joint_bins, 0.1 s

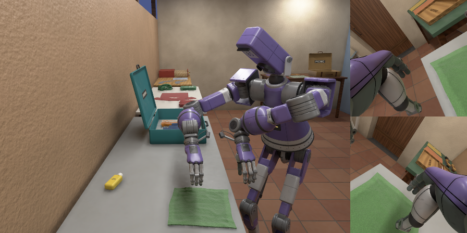R joints 90 36 -70 84 74 -48 -7, 609 -70 136, 7 9 -99, 65 75 11, 70, tips 15 4 124, 21 89 125, 4 89 125, -13 89 122. L joints 122 12 -117 110 63 -101 149, 467 61 136, 7 10 -99, -65 -75 -12, 70, tips 15 -5 124, 21 -89 125, 4 -89 125, -13 -89 122. Torso joints 427. Base. Camera 1333 544 683, -67 -69 -28, -71 70 -2

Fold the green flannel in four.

127 125 129 113 133 130 119 174 128 126 128 128 128 128 128 128 128 128 127 128 124 123 127 112 125 136 118 179 128 127 128 128 130 128 128 128 128 128 128 128 128 128 128 128
